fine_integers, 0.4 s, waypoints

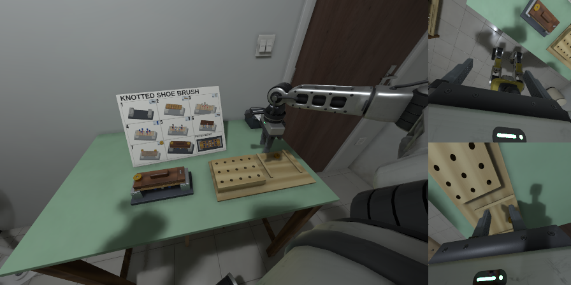R 384 -443 101, 1 1 -100, 87 -50 0, 39. L 304 156 407, 0 0 -100, 0 -100 0, 110. Base. Head -31 39. Camera 113 -44 472, 67 -40 -63, -52 -86 0
38356,-44339,10085,-27146,-15741,-125,3946,30354,15619,40696,-31408,-18,-21,11000,0,0,0,-5412,6815

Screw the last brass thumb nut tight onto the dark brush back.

36442,-52117,6820,-23596,-20786,-98,3946,30371,15633,40694,-31402,-19,-23,11000,-23,1,-1,-5409,6812
